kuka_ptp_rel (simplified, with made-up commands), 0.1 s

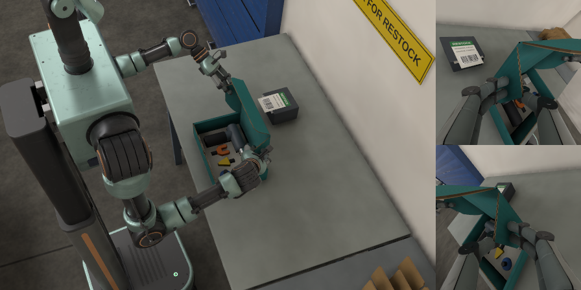R joints -6 4 109 43 -66 70, 510 -115 216, 54 59 -60, 44 -80 -40, 2, tips 0 -12 146, 12 6 146, -12 8 146. L joints 7 18 93 65 -73 56, 543 182 215, 39 -69 -61, -61 -69 40, 2, tips 0 11 147, 12 -7 146, -12 -8 146. Torso joints 884. Base. Camera 30 -831 1475, 24 52 -82, 91 -42 0

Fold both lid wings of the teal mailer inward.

R: PTP_REL {A1 -2.55, A2 -1.82, A3 -0.05, A4 1.77, A5 5.78, A6 0.55}
R: GRIP(0.0)
R: SET_thumb({thumb_x 0.0, thumb_y -2.3, thumb_z 0.5})
R: SET_index({index_x 0.0, index_y 1.6, index_z -0.8})
R: SET_middle({middle_x 0.0, middle_y 1.5, middle_z 0.0})
L: PTP_REL {A1 -2.67, A2 -0.54, A3 1.04, A4 2.72, A5 4.63, A6 1.63}
L: GRIP(0.0)
L: SET_thumb({thumb_x 0.0, thumb_y 2.6, thumb_z 0.6})
L: SET_index({index_x 0.0, index_y -2.6, index_z 0.1})
L: SET_middle({middle_x 0.0, middle_y -2.5, middle_z 0.9})
